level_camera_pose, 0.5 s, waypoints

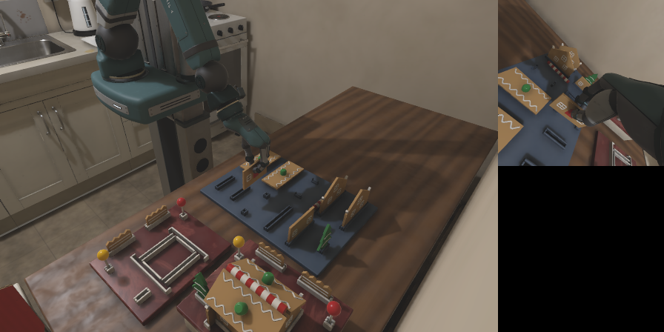R 18 480 629, 3 100 -4, 76 -5 -65, 1, tips 15 37 124, 24 53 125, 6 53 125. Base. Camera 1456, 0 61 79, 100 0 0
R505620407503600496576495435001t500500500i500500500m500500500 B500500500

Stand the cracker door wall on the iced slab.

R504620407503600496576495435000t501510497i498494498m500496498 B594500500
